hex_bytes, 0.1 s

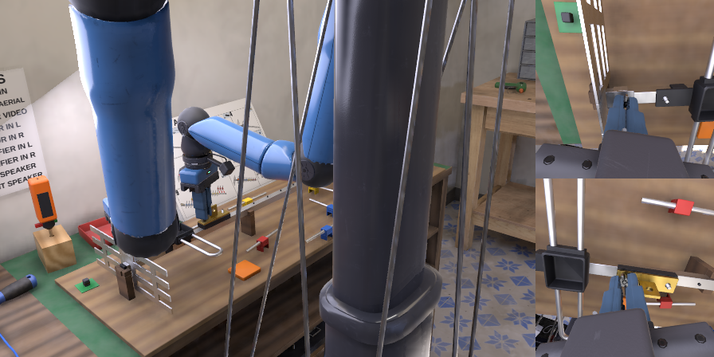R -179 537 1098, 0 100 0, 41 0 91, 9. L -311 549 961, 0 100 0, 84 -1 54, 5. Base. Camera 666, -2 38 92, 100 4 0

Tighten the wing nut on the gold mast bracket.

7F8809809800801915FF88008008007F87FC8F7FF8800800800
